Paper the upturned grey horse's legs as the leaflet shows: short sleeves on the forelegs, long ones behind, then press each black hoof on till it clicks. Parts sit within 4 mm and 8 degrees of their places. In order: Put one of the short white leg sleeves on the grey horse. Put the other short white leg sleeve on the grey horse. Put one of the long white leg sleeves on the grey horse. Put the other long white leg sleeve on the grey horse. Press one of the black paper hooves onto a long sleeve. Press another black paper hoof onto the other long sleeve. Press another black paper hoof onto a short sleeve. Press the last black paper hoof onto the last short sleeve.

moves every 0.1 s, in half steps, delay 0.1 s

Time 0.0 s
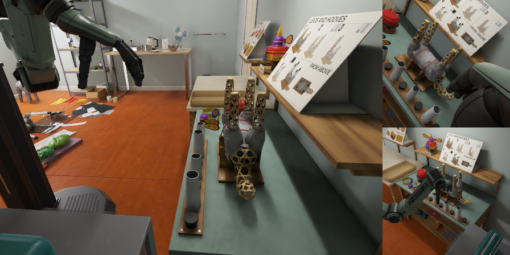C525 R447529387500600500597500524115t519487648i527625649m505626650r484626645e377531421

hold
R500494500
R500480500e500482500
R500464500e500464500
R499454501e500456500
R499456501e500458500
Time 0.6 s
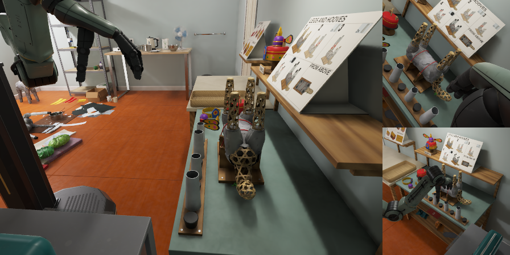C525 R447523387500600500597500524115t519487648i527625649m505626650r484626645e377526421

R500462500e499462501
R500476500e499474501
hold
hold
hold
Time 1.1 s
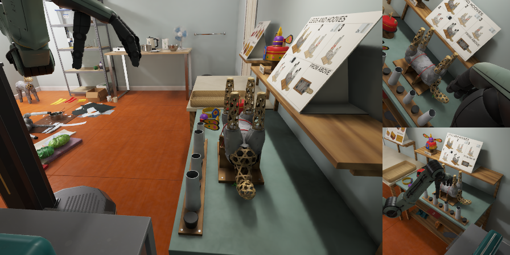C525 R447517387500600500597500524115t519487648i527625649m505626650r484626645e377518421

hold
hold
B502500497
B509500489
B519500476
B529499463
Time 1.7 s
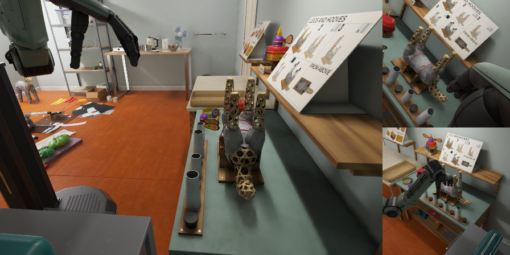C525 R447516384501600500598499522115t519487648i527625649m505626650r484626645e377518420

R507504498 B536498453
R503502497 B542498447
B544498445
R499500499 B544498444
B541498448
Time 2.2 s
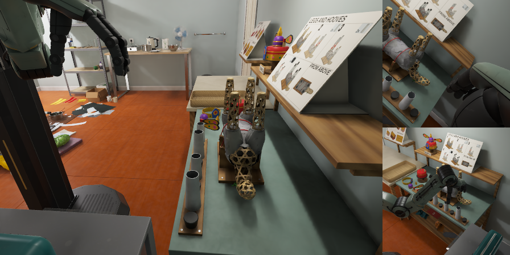C525 R447516360500600500600500503115t519487648i527625649m505626650r484626645e385518410

B536498455
B528499465
R499498501 B519499478
B508500490
R497496506
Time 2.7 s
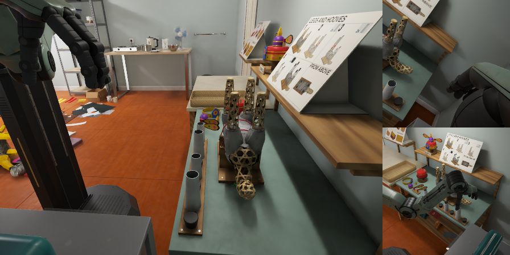C525 R445517343500600500599500489115t519487648i527625649m505626650r484626645e389518400

hold
hold
hold
R504502498
hold
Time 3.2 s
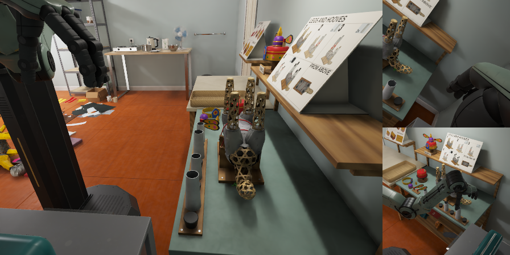C525 R444517344500600500599500489115t519487648i527625649m505626650r484626645e390518400

hold
hold
Rr500499500
Ri501500500m501500500r500479501
Ri503500500m502500500r500444487
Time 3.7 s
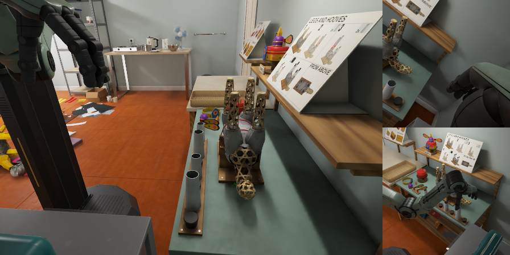C525 R444517344500600500599500489115t519487648i527625649m505626650r484625646e390518400

Rm503500500r502426452
Rr503448440
Rr503479453
hold
Rr500499492
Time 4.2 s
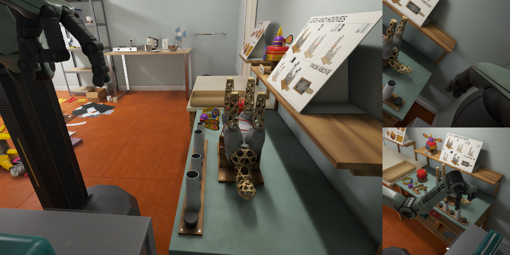C525 R444516344500600500599500489115t519487647i530625649m508626650r487548586e390518400

R503500503t500501500i500496501m500499500r500500495
R524506506497498500500t500505501i500493501m500495500
R550512513497496500500t500508501i501490501m500492500
R577518522494492500500t500510501i501490500m500490500
R594522524493492499500t500510500i500490499m500489500
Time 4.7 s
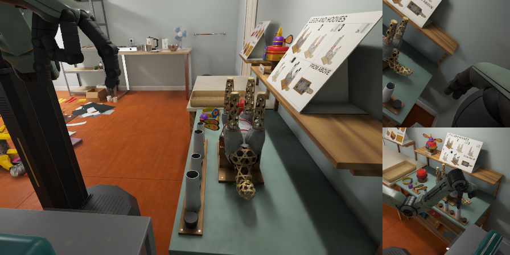C525 R452518345500600498600500491105t520493649i531616650m508619650r487548580e393518401

R600524527493492499500t500510500i500490500m500489500
R600524527493492499500t500511500i500490500m500489500
R600522527491490498500t500511500i500494500m500489500
R602524528491490498500t500510500i500496500m500495500
R598528533491490498500t500504500i500496500m500495500
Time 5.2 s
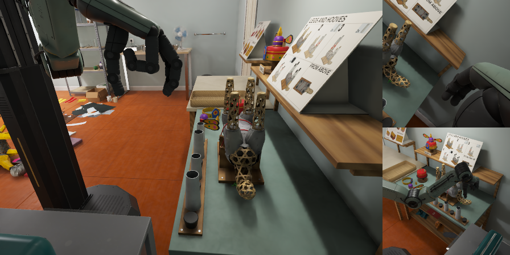C525 R479525352501600492600499500073t520510649i531601650m508602650r487548580e407518409

R592532541489490498500t500503500m500496500
R577542555489490498500t500505500i500496500r500500499
R558552567490488496500t499500500i500499500m500499500r500501500
R533560579490488496500t500503500i500498500m500498500
R513564583489488498500t500499500i500501500m500499500r500500501
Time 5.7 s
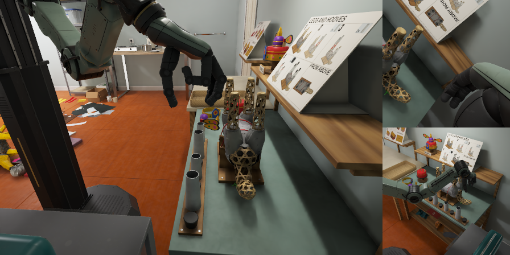C525 R500537367504599484599498511063t519515649i531597650m508598650r487548579e417521419

R502566586490488499500
R498566588493490499500i500501500m500501500
R497566586493490499500
R498566585492488500500
R499566586492488500500
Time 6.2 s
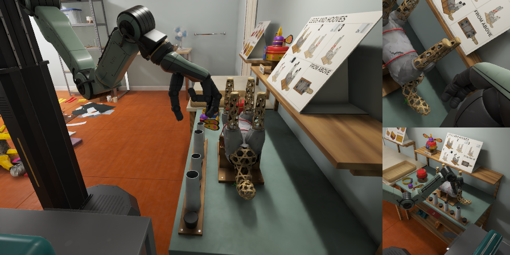C525 R501555390507597475598498521064t519515649i531598650m508598650r487548580e412542437

R499566586493488499500
R496568584493488499500
R496574578492490500500
R498584561494492500500
R499592543497494500500
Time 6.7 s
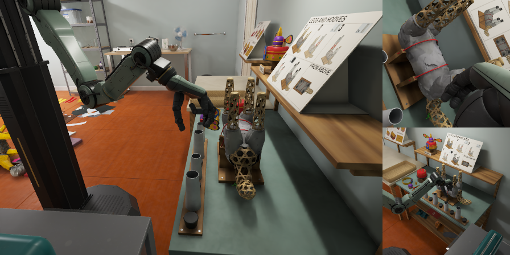C525 R500574412511594468595500531064t519515649i531598650m508598650r487548580e403557455

R498584523
R499568507
R499540501
R500514500499500499500
hold
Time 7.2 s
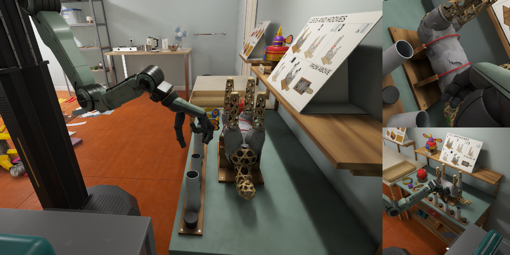C525 R500592416511594467594500533064t519515649i531598650m508598650r487548580e396562461

hold
R501518501
R504540501t500502500i500498500m500498500
R506550503501498499500t500505500i500495500m500495500
R503550503t500507500i500494500m500493500
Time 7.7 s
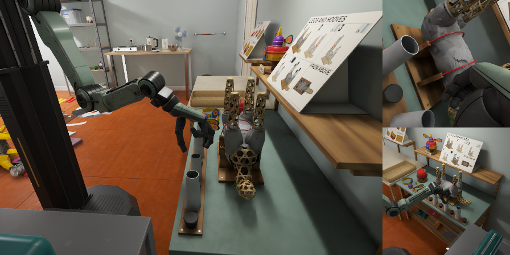C525 R501597417511594467594500533062t520516649i531597650m508597650r487548580e395563462

R500546500t500509500i500492500m500492500
R500538500t500510500i500491500m500491500
R500532500t500510500i500489500m500490500
R499528501t500510500i500489500m500489500
R500516500t500503500i500494500m500495500
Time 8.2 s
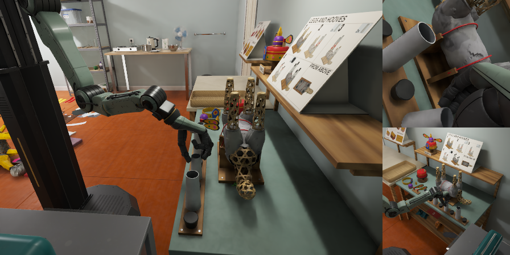C525 R501609417512594468594500534035t520529649i531583650m508583650r487548580e393564463

Rt500500499i500499500m500500499
Rt501504499i499498499m500499499r500500498
Rt501509498i499497499m500497499r500500496
R500496500t501510498i499495499m500496499
R500468500r500500496
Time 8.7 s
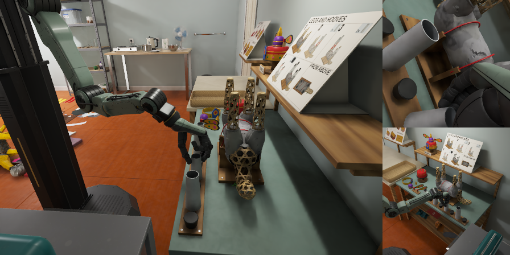C525 R501610417512594468594499534032t519530649i531581650m508581650r487548577e393564463

R500434500t501510498i500494499m500495499r500500497
R500408500r500500497
R501396501r500500497
R506390500
R507388498r500501497
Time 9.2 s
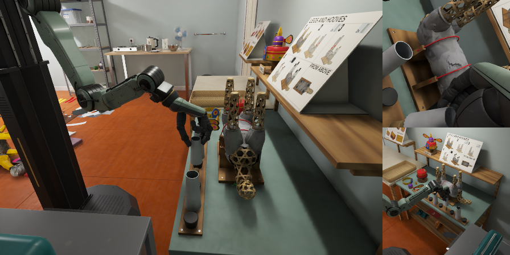C525 R501588417513594467594499534031t519531648i531580650m508581650r487548573e396562461

R508388500
R510388501r500501497
R511388502
R511388502r499501498
R513388501499498501500
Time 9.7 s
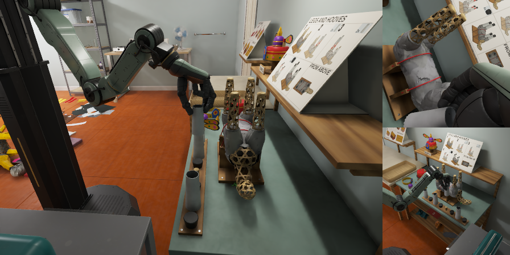C525 R504558417513594467594499534031t519530648i531580650m508580650r487550569e407555455

R513388501
R513388501r500502499
R513390501501500501500
R524394500501498501500
R542402498
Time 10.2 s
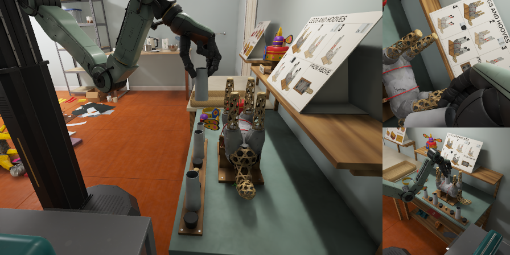C525 R507528417513594467594500535031t519530648i531580650m508580650r486552567e423539448

R569426496500496500500
R590450496
R600474494500496500500
R599492493500496497500
R589500492498496496500
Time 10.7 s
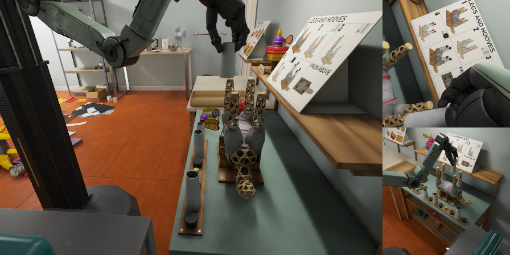C525 R532512416512594469592501538031t519530648i531580650m508580650r486552567e440513445

R579500494498496496500
R576500494498496496500
R571500494498496496500
R561502496
R538502497500498497500
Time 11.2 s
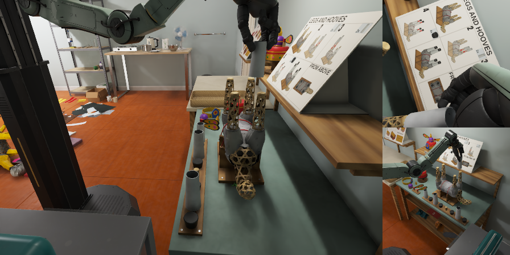C525 R551512415513594469591501541031t519530648i531580650m508580650r486552567e446498445

hold
hold
Rt502510498i499494498
hold
hold
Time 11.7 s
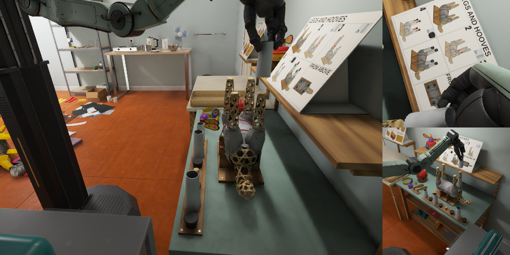C525 R554512415515594469591500542031t520530648i531580650m508580650r486552567e448493445

hold
R503500500
hold
R500500500
hold
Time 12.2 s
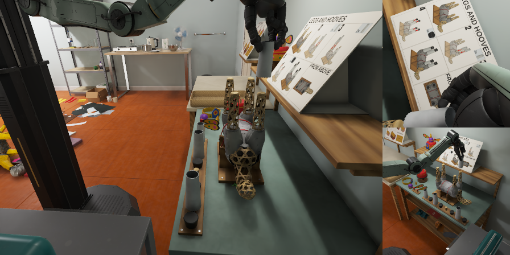C525 R554512414515594469591500542031t520530648i531580650m508580650r486552567e448492446

hold
R500526500499500499500
R500552500497500497500
R500566500
R500568500499500499500
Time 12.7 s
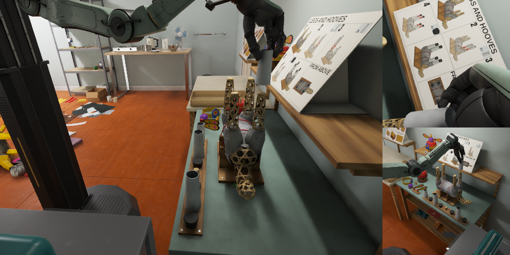C525 R554520414516593467591499542031t520530648i531580650m508580650r486552567e447497446

R500578500
R500590500
R500594500
R500590500
R500574500
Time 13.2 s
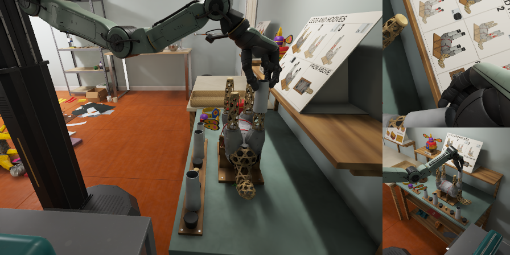C525 R554543414516593467591499542031t520530648i531580650m508580650r486552567e443509448

R499556501t501508499i499496499m500497499
R499540501t500503500i500499500m500499500
R500528500t500499500i500501500m500501500
R500514500
R500506500t500499500i500501500m500501500
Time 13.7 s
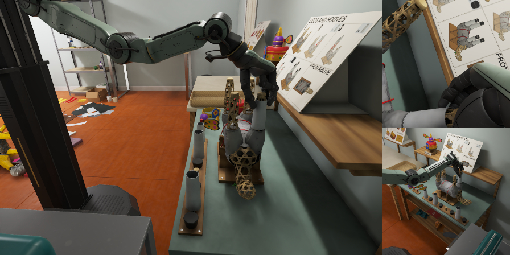C525 R554556414516593467591499542033t520529649i531581650m508581650r486552567e441514449

Ri500501500m500501500
Rt500497500i500503500m500503500
Rt500493500i500507500m500508500r500498503
Ri500508500m500508500r500497507
Rt500496500r500497508
Rr500498508
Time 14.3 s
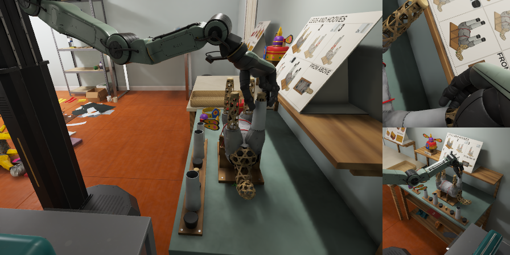C525 R554556414516593467591499542046t520523649i531588650m508588650r486550570e441515449

R499500501r500499506
Ri499500500
R499498501
hold
hold
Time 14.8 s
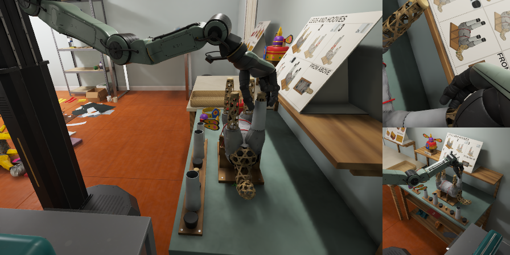C525 R554556414516593467591499542050t520521649i531591650m508591650r486548579e441515449

hold
R500472500t500497500i500503500m500503500
R500440500t500494500i500506500m500507500
R500420500t500494500i500507500
R496418502
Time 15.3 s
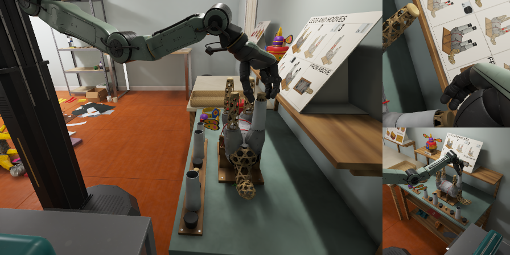C525 R554545414516593467591499542060t520517649i530596650m508596650r486548579e442512448

R478426509500498500500t500498500i500502500
R457442520500496500500
R442472528501494501500
R432496533500492503500
R425508534500492503500
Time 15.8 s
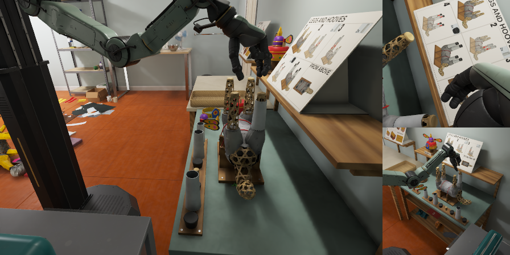C525 R544533419518593468589498545064t520515649i530598650m508598650r486548579e440517449

R418510539500492503500
R411512543502492504500
R409514546502490504500
R413520553502488504500
R423534563502488504500
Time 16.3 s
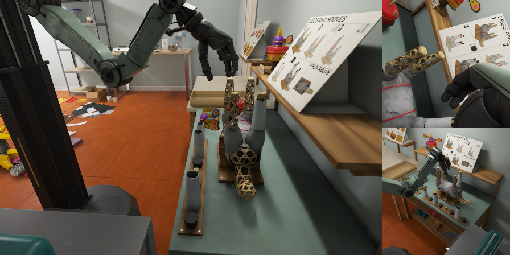C525 R521535431521593469585499553064t520515649i530598650m508598650r486548579e428536453

R439546572502488504500
R461558578502488504500
R481566580502490504500
R491570581503490503500
R495570579501488501500
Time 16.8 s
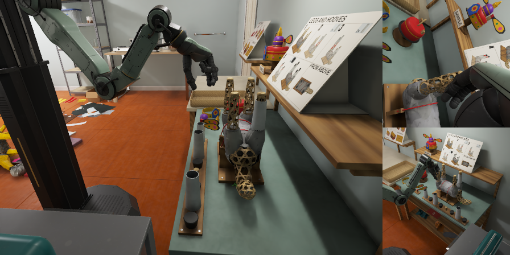C525 R509549451522593472579500562064t520515649i530598650m508598650r486548579e416551463

R496570581501488501500
R496568581501488501500
R498568579501488501500
R498570577500490500500
R496574575501490499500
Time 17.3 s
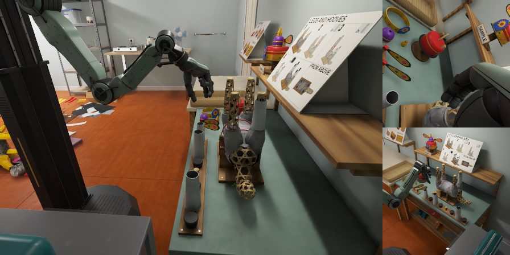C525 R508569474524594475571500570064t520515649i530598650m508598650r486548579e406560475

R497578568501490499500
R498586550501492501500
R498590531
R499580516501498499500
R499560504
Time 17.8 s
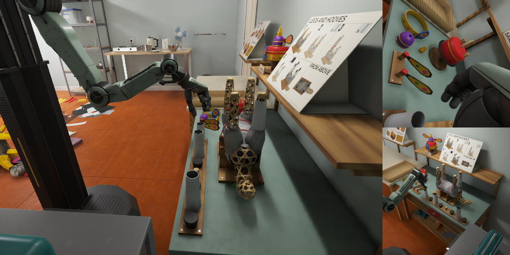C525 R507592488525594476567501574064t520515649i530598650m508598650r486548579e397565481

R499532499
hold
hold
R500520500t500501500i500499500m500499500
R501540501t500505500i500496500m500495500
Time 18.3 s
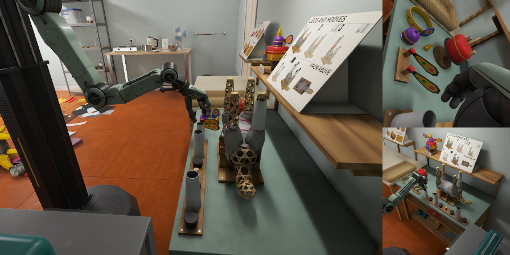C525 R508598488526594477567500575064t520515649i530598650m508598650r486548579e394566481

R500544500t500508500i500492500m500492500
R500538500t500511500i500490500m500490500
R500534500t500511500i500489500m500489500
R500526500t500510500i500489500m500489500
R499514501t500509500i500495500m500494500
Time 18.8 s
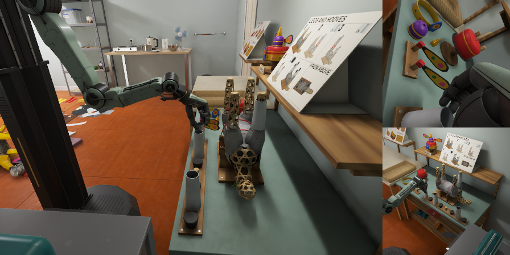C525 R508609488525594477567500575039t520527649i530585650m508585650r486548579e392567481

R500504500t500503500i500495500m500495500
Rt500502499i500498499m500499499
Rt501505498i500496499m500497498r500501498
R500496500t501510498i499496499m500496498r500500496
R500468500t501510498
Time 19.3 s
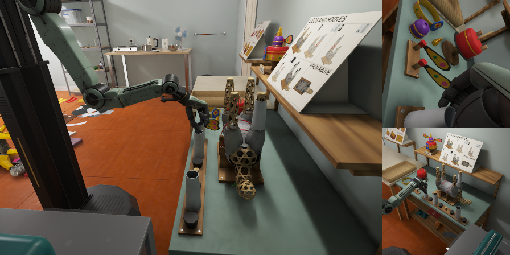C525 R508610488526594477567500575032t519530649i531582650m508580650r486549578e391567481

R500436500t501510498i499494499m500495499r500500497
R501412496r500500497
R501398490500502500500r500501497
R502394477501506501500t501510498r500501497
R503398464501508501500r500501497
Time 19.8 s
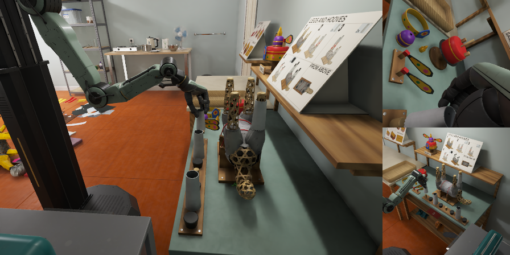C525 R508589487526594477567499574031t520531649i531581650m508580650r486549573e395565481

R504404449499510501500
R505410439499512501500r500501497
R506412435501514501500
R504412433501514501500
R503412432499514501500r500501498
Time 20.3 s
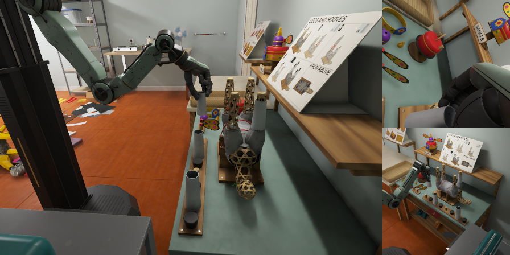C525 R508563471523594475575499566031t520531649i531581650m508580650r486550569e406560475

R504414433499514501500
R504414433500514500500
R506412432500514500500
R506412432499514501500
R506416432499514501500
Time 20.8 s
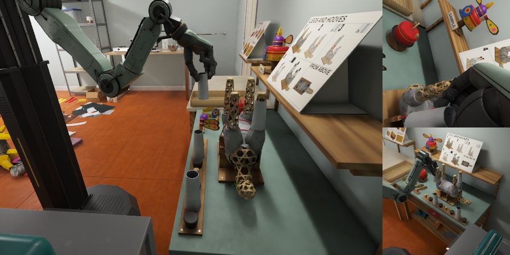C525 R509539453520594472583499556031t520531649i531581650m508580650r486551567e419549465

R511420432499514501500
R521426427500514500500
R541440423500514500500
R556456421499512499500
R568476424499510499500
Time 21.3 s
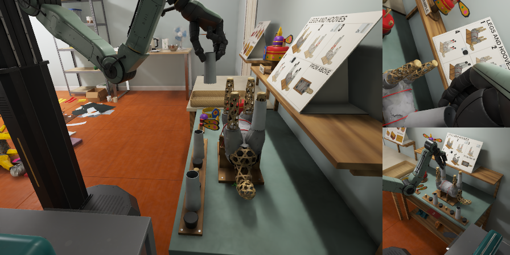C525 R516520432515594470590500544031t520531649i531581650m508580650r486551567e431533453

R573490429499508499500
R567496442
R552500458497504497500
R527502479
R508500494
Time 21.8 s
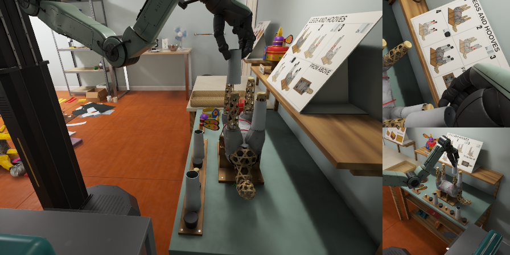C525 R533518416512594469592501539031t520531649i531581650m508580650r486551567e439516446

hold
hold
hold
hold
R501502501
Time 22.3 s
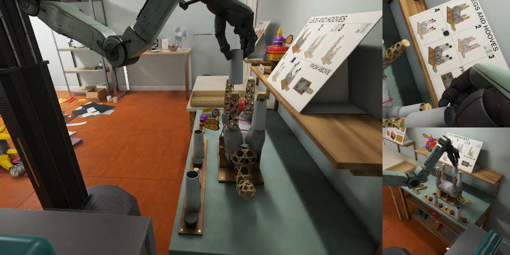C525 R533518416513594468592500539031t520531649i531581650m508580650r486551567e439516446

hold
hold
hold
R501526501504500501500
R501556501507500501500
R500578500504500501500
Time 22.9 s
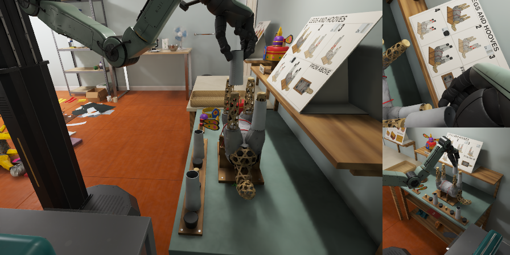C525 R533520416513594469592500539031t520531649i531581650m508580650r486551567e438517446

R500590500
R500596500
R499594501
R499580501
R500566500
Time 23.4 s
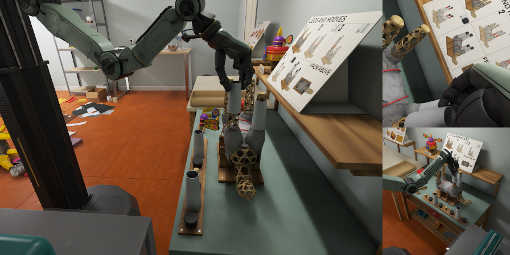C525 R533544416512595471592500539031t520531649i531581650m508580650r486551567e432529448

R500546500
R499532501t502508499i500495499m500497499
R499516501t501503500i500498500m500499500
R499508501t500499500i500501500m500501500
R501502501
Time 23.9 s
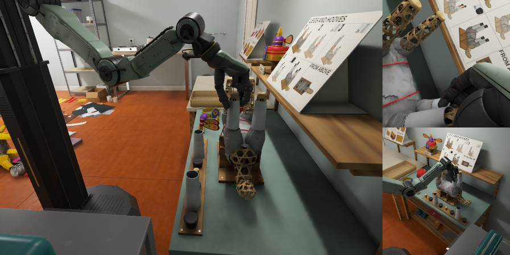C525 R533556416513595471592500539032t520530649i531581650m508580650r486551567e428534450

Ri500501500m500501500
Rt500499500i500502500m500501500
Rt500498500i500504500m500503500
Rt500494500i500506500m500508500r500499504
Rt500492500i500507500m500509500r500499506
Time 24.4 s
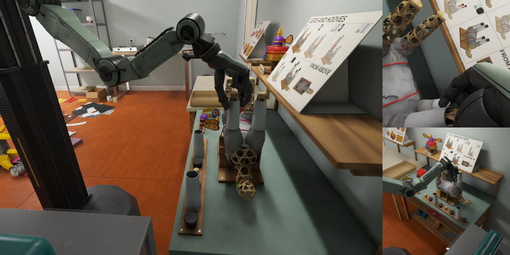C525 R534556416513595471592500539038t519527649i531585650m508583650r486551567e429534450

Rt500495500r500499508
Rr500499507
Rr500499506
Rr500499504
hold
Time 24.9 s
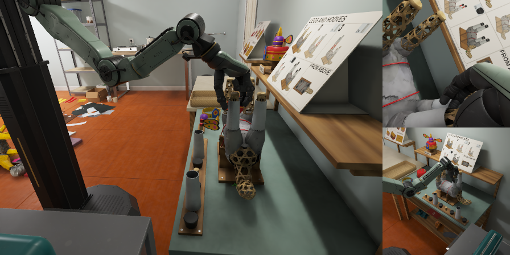C525 R534556416513595471592500539051t519521649i531591650m508591650r486549578e429534450

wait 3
R497498500
hold
hold
Rt500501500
hold
R500496500t500499500i500501500m500501500
R500470500t500495500i500505500m500505500
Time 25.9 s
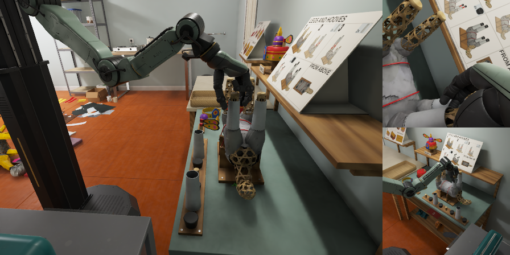C525 R533556416513595471592500539050t519521649i531591650m508591650r486549579e428534450

R500440500t500493500i500506500m500507500
R500420500i500505500
R496418499
R473430491501502501500
R447450484500506500500
